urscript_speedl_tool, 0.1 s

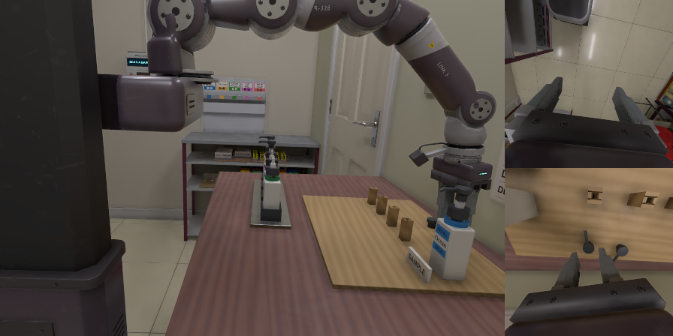R 426 245 599, 9 100 2, -22 0 98, 37. L -567 37 990, 0 100 0, -100 0 -1, 94. Base. Camera 310, 1 25 97, 100 -4 0

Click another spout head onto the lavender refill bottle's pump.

speedl(in_tool([0.009, -0.002, 0.074, 0.00, 0.00, 0.00]), a=5) # right
rq_move(153) # right
speedl(in_tool([0.000, 0.000, 0.000, 0.00, 0.00, 0.00]), a=5) # left
rq_move(0) # left
set_base([0.000, 0.000, 0.00])
